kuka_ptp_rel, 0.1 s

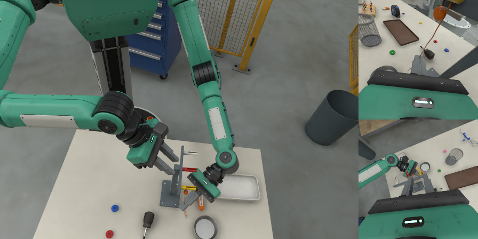R joints 73 29 -68 91 -110 62 8, 719 -24 1177, 41 51 -75, 77 -64 -2, 28. L joints 42 7 -28 49 88 -58 100, 768 15 940, 28 -87 -40, -95 -30 0, 0. Torso joints 796. Base. Camera 975 -173 1752, -53 31 -79, 41 91 9

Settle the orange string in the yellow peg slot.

L: PTP_REL {A1 -0.13, A2 0.18, A3 0.10, A4 0.10, A5 0.08, A6 -0.13, A7 -0.12}
